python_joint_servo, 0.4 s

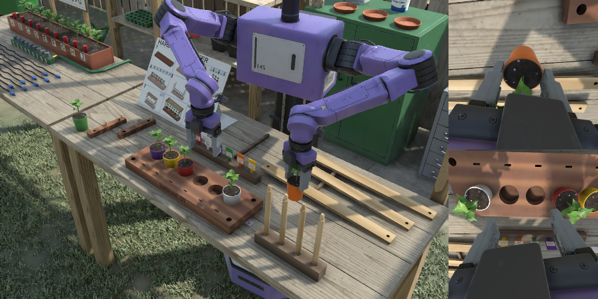R joints 118 14 58 84 -35 -84 79, 530 -37 194, 1 0 -100, 4 -100 0, 78. L joints 123 55 46 115 -56 -81 49, 458 246 136, 0 0 -100, -43 -91 0, 56. Torso joints 812. Base. Camera 1463 633 1008, -68 -44 -58, -54 84 -1
right.servo_j([2.055, 0.243, 1.006, 1.462, -0.607, -1.461, 1.373])
right.gripper.move(0.078)
left.servo_j([2.151, 0.952, 0.805, 2.000, -0.975, -1.413, 0.850])
left.gripper.move(0.056)
torso.move(0.812)
base.move(0.000, 0.000, 0.000)

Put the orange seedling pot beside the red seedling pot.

right.servo_j([2.140, 0.638, 0.916, 1.719, -0.714, -1.482, 1.204])
left.servo_j([2.088, 0.607, 0.985, 1.954, -0.867, -1.398, 0.791])
left.gripper.move(0.054)
torso.move(0.811)
